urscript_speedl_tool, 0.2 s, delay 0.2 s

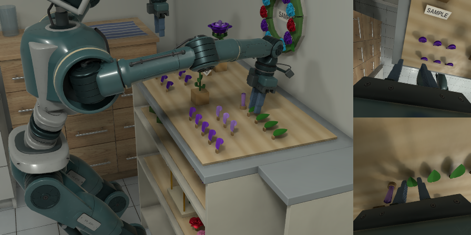R 246 676 1403, -20 98 -7, 33 0 -94, 26. L -76 534 1815, 0 100 0, 32 0 -95, 46. Base. Camera 713, -1 45 89, 100 2 0

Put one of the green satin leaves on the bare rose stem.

speedl(in_tool([-0.021, 0.000, -0.093, -0.01, 0.02, -0.02]), a=5) # right
rq_move(197) # right
speedl(in_tool([0.000, 0.000, 0.000, 0.00, 0.00, 0.00]), a=5) # left
rq_move(149) # left
set_base([0.000, 0.000, 0.00])
